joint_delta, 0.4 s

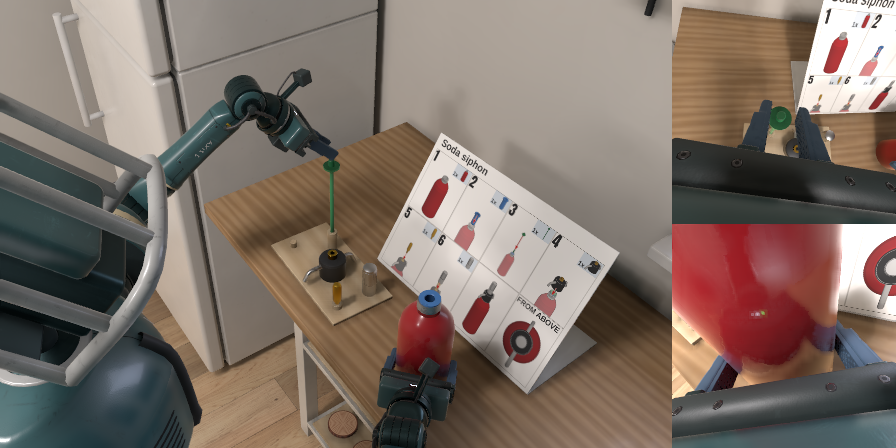R joints 48 3 -79 64 -137 7 6, 536 190 64, 47 82 -32, 87 -50 1, 91. L joints 2 55 34 104 -124 82 1, 458 564 271, 70 11 -71, 15 -99 0, 28. Torso joints 436. Base. Camera 210 -507 1075, 18 72 -67, 97 -24 0

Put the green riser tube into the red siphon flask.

R498500505502495503498489 L499478484487481474486500 B500500500
